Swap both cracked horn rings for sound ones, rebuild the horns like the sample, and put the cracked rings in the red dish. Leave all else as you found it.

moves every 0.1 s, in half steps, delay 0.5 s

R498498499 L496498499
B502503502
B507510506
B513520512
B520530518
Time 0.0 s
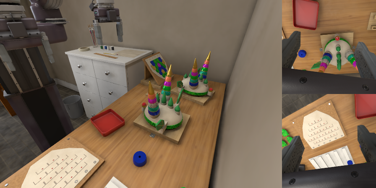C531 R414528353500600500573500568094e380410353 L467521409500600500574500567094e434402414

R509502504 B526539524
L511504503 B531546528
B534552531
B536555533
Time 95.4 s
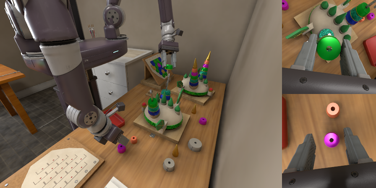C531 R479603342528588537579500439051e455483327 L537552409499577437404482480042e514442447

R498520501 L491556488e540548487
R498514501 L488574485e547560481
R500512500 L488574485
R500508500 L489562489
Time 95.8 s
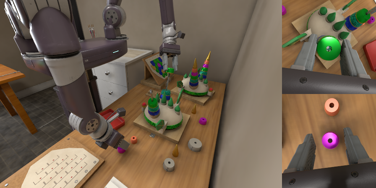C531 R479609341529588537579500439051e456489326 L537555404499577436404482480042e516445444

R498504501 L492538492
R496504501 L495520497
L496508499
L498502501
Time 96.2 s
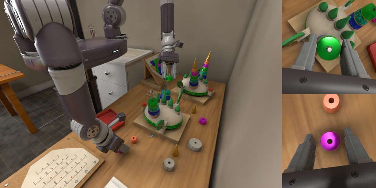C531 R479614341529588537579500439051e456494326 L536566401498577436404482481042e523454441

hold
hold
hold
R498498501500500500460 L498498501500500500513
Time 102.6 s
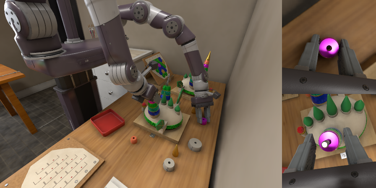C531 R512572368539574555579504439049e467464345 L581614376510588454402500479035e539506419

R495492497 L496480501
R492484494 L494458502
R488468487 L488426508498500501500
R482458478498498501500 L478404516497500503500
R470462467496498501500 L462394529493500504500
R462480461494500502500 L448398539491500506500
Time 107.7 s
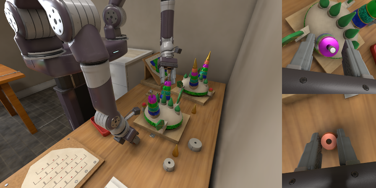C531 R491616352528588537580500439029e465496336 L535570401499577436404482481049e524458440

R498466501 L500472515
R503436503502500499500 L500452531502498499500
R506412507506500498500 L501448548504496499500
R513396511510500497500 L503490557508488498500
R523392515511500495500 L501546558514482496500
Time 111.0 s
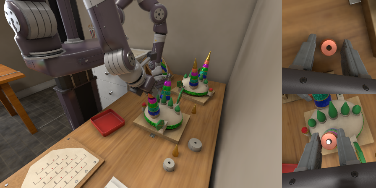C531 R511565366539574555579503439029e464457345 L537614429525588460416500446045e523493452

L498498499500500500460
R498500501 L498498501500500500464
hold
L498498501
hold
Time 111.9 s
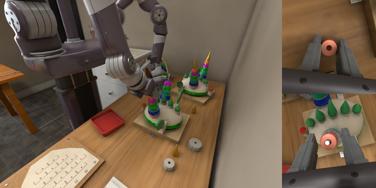C531 R512566367539574555579503439043e465459345 L537614429525588460416500446029e523494452

L499410490496506501500
L499396480493512504500
L496394470489516507500
L496392464486520508500
L498392461483522507500
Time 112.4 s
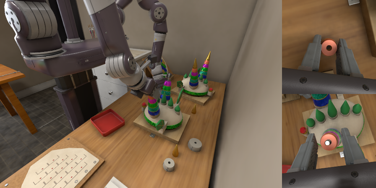C531 R512566367539574555579503439043e465459345 L537611428525588460416500446029e523491452

L498392461483522507500
L496392462483522507500
L496394462483522507500
L496400464483522507500
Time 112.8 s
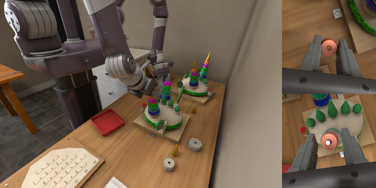C531 R512566367539574555579503439043e465459345 L537591425520587456412496452029e522472451

L495424472486516504500
L497450482490510503500
L498474492494506502500
hold
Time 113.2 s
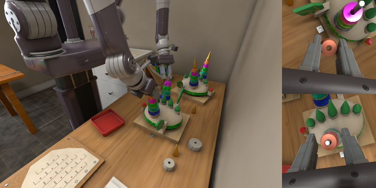C531 R512566367539574555579503439043e465459345 L537569417509583445406488467029e520453450

hold
hold
L502498485
L505498472
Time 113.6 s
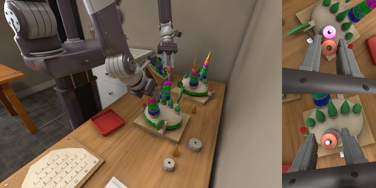C531 R512566367539574555579503439043e465459345 L536553411500578437404483479029e516442449

L505502465
L504506470
L501512481
L495518491
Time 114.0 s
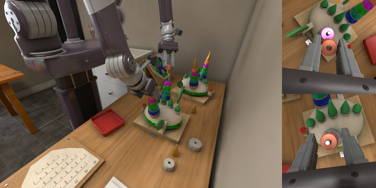C531 R512566367539574555579503439043e465459345 L536552411499577436404483480029e516442449

L495524495
L495528495
L492534494
L492538492
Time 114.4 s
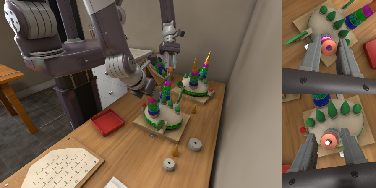C531 R512566366539574555579503439043e465459345 L538553405499577437404482480029e517443444

L494530493
L496518495
L498506499
L498502501500500500514
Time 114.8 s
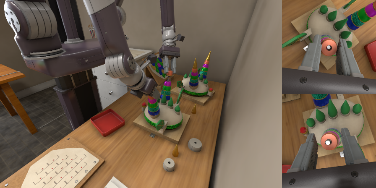C531 R512566367539574554579503439043e465459345 L537558403499577436404482480029e519447443

hold
hold
hold
hold
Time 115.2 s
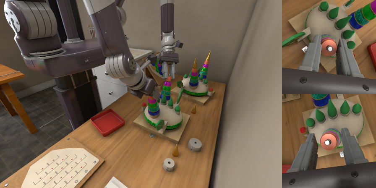C531 R512566366539574555579503439043e465459345 L536564402499577436404482480029e522452441

hold
R492484492 L497492503
R487466483500498500500 L498484507
R479446470496486499500 L499474513
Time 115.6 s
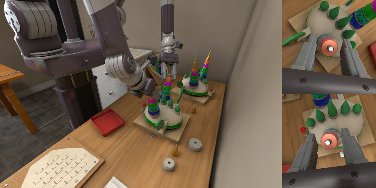C531 R512566367539574555579503439043e465459345 L536565402499577436404482480043e522453441

R475436463489470499500 L501462518
R482456465482446496500 L507452525504500499500
R495488474475424492500 L516450527508500500500
R505512480471416491500 L535468515516502500500
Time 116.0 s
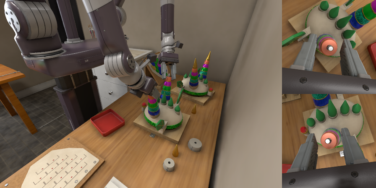C531 R511564365539574554579503439043e464458345 L536564402499577436404482480043e522452441

R510522483470414489500 L554490502527504499500
R512524484472414489500 L562510491531504500500
R512522482472416487500 L560518486533502499504
R512520482473416485500 L558522484532502497500
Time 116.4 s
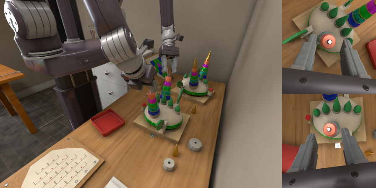C531 R508555359526578557593496463043e461450343 L537556407499578438403483480043e519446444

R512520482475416484500 L558522484532502497500
R514522482477414484500 L560522484531502498500
R518522481479414483500 L559522482531502498500
R519522480481414482500 L558524484531500498500
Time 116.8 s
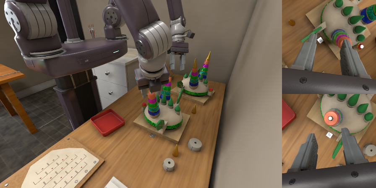C531 R510559355499588547596487526043e469454344 L549555407498588453403487479043e519441441

R519520480483414482504 L556528485531500498500
R518520483486414481500 L548538487528500497500
R521518484489414482500 L539548489522500498500
R522518484491412484500 L525558493514500498500
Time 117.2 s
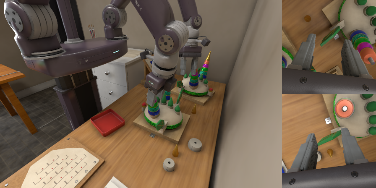C531 R514564351486596526560487579043e475458349 L561560403498597474402493479047e525445431

R522520484494412485500 L512564497508500498500
R522524484496412486500 L502566499504500499500
R526532482499414490500 L498566501
R532554475502424491500 L496568501
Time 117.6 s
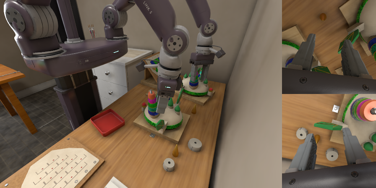C531 R518569347489599507500493600047e478460353 L573567399500600494402498479047e531455422

R535578468503440495500 L496566501
R536592463501466496500 L498558501
R532592464 L498546501
R521572471 L496532501
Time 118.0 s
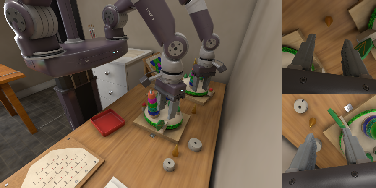C531 R524573344497600499440499580047e479463354 L576581399500600500402500479047e535468417

R512546482 L496518501
R506520492 L496506501
hold
R498498499
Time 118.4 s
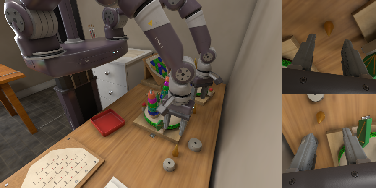C531 R531590337499600500415499553047e485478350 L576594399500600500402500479047e538480416

hold
hold
hold
R498512501 L498512501
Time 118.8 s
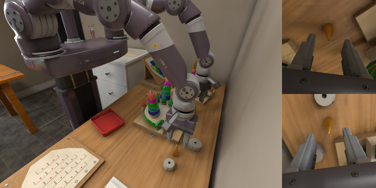C531 R534599334500600500415500553047e488490347 L576598399500600500402500479047e539484416

R500530500 L498530501
R498554501 L498554501
R500568500 L498568501
R498564501 L496564501
R498548501 L496548501
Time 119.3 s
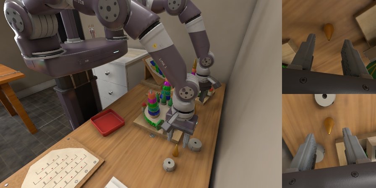C531 R534599334500600500416500554047e488490347 L576598399500600500402500479047e539484416

R498530501 L496530501
R498518501 L498516501
L498506501
L498500501
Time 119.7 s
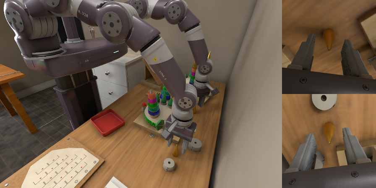C531 R534609334500600500416500554047e488500347 L576608399500600500402500479047e539494416

hold
R498498499500500500460 L498498501500500500460
R498498501500500500460 L498498501500500500460
R498498501500500500462 L498498501500500500460
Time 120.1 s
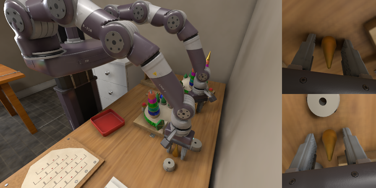C531 R534617334500600500416500554047e488508347 L576616399500600500402500479047e539502416

hold
hold
hold
hold
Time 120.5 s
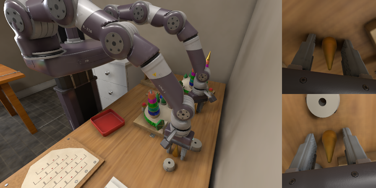C531 R534617334500600500416500554038e488509347 L576616399500600500402500479041e539502416

hold
R496480501 L496480499
R496460501 L496460499500496500500
R496428501502498499500 L490428501498488501500
R495404504502494499500 L480406503497476503500
R487390512504478499500 L466392505495456505500
R477390523507458496500 L456392506492436508500
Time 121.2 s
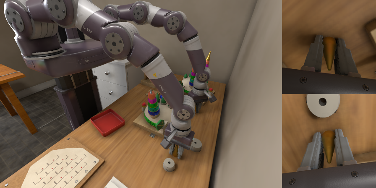C531 R534617334500600500416500554024e488509347 L576616399500600500402500479024e539502416

R468392536511438493500 L448394506491426513500
R462396543511422489500 L444394507492422517500
R459398548511416487500 L444396507493422519500
R459398548510414485500 L444396507493422519500
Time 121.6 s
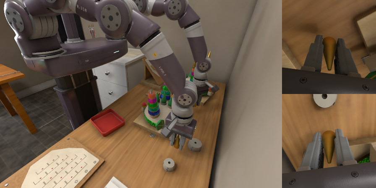C531 R534601334501600500414501551024e488495347 L574601399499600498406499466024e539488416

R456402551510416483500 L440398508493424521500
R451408555507420481500 L434404508495428520500
R443428563506438484500 L420424511496444518500
R438450569505456488500 L411448516500462515500
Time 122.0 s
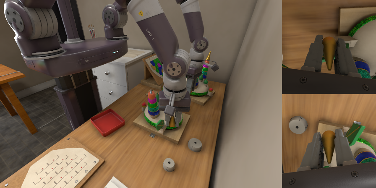C531 R528580342506599508400506507024e482472349 L563579401494599490436489424024e534465420

R447476558503476495500 L423472515500480508500
R463490539 L447488510
R481498520 L472498503
R493500506502500499500
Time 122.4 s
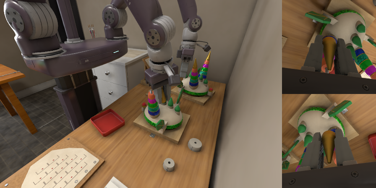C531 R519560352511598518414519453024e469453353 L551559403490598481484479403024e524446426

hold
hold
R498504501500504500500 L498506499498500501500
R502510499502508499500 L498514499
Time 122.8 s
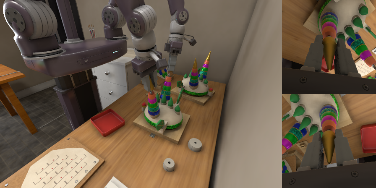C531 R510556363512597521422522441024e460446359 L537554406488597479498479402024e516437429

R502516501 L497518497
R503516503500504500500 L496518495
R501516504 L495516495
R501514504501508502500 L495518497499506498500
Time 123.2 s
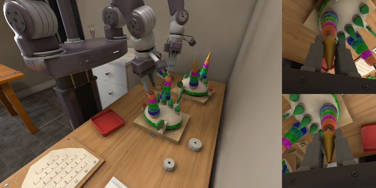C531 R510556363512597521422523441024e460445359 L537555405487597479497479402024e515437429

R501508502507548511500 L497512497493548489500
R500502500514592519500 L498504501486592479500e504506499
R500502500516616527500 L498502501484616473500
R500502500516620527500 L498502501484620473500
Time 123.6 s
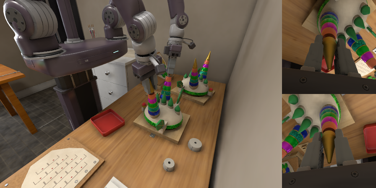C531 R510559364513597521420523445024e461447359 L537558405487597478497478403024e517439428

R500502500516622527500 L498502501484622473500
R502502499518622526500 L500502500484622471500
R502502499516620527500 L500502500484620473500
R502502499516620527500 L500502500484622473500
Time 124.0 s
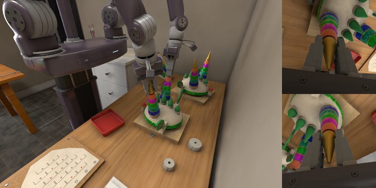C531 R511561364513597522402516485024e464448359 L536560404487597478455474414024e518441428

R501504498516622527500 L500502500484622473500
R501504498516622529500 L500502500482622474500
R501504498516624529500 L500502500484622473500
R501504498516622527500 L500502500484622473500
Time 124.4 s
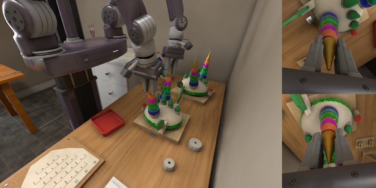C531 R510561364513597522425495566024e466446358 L536560404487597478403483483024e517442428

R501504498516622527500 L500502500484622473500
R501504498516622529500 L500502500484622473500
R501504498516622529500 L500502500484622473500
R501504498516622527500 L500502500484622473500
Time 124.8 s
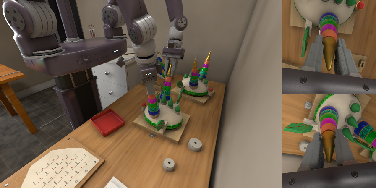C531 R510561364513597522504478597024e469445358 L536560404487597478424504564024e515443429

R501504498516622527500 L500502500484622473500
R499504498516622529500 L500502500484622471500
R499504498516622529500 L500502500484622471500
R499504498516620529500 L500502500484620471500
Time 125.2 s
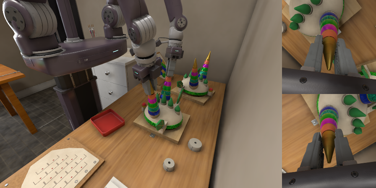C531 R510561364513597522580477556024e471443357 L536560404487597478502523597024e513444430

R499504498516620529500 L499502498484620471500
R499504498516622529500 L499502498484622471500
R499504498518622528500 L499502498484622471500
R500504500518622528500 L500502500484622471500
